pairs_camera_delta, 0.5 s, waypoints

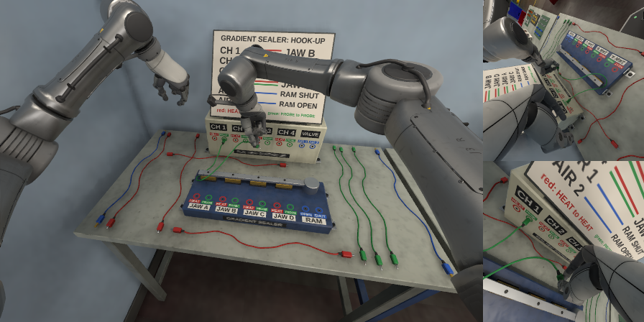R 45 -54 668, 17 93 32, 36 -36 86, 0, tips 20 54 128, 16 72 137, 7 49 67, -11 47 60. L -217 -192 628, -30 35 89, -94 -28 -20, 15, tips 15 -29 134, 16 -72 135, 7 -47 80, -11 -43 72. Base. Head 0 41. Camera 583, 0 -75 -66

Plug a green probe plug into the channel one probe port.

R: position x=+64 y=+22 z=+42 rotation rx=+2.4 ry=+17.5 rz=-8.2 thumb thumb_x=+8 thumb_y=+32 thumb_z=-23 index index_x=+12 index_y=-53 index_z=-27 middle middle_x=+0 middle_y=+0 middle_z=-1 ring ring_x=+0 ring_y=+1 ring_z=+0 | L: position x=+21 y=-2 z=-4 rotation rx=+0.8 ry=+0.7 rz=+0.5 grip=-1 thumb thumb_x=+0 thumb_y=+0 thumb_z=+0 index index_x=+0 index_y=+0 index_z=+0 middle middle_x=+0 middle_y=+0 middle_z=+0 ring ring_x=+0 ring_y=+0 ring_z=+0 | base forward=+0 left=+0 turn_left=+0.0
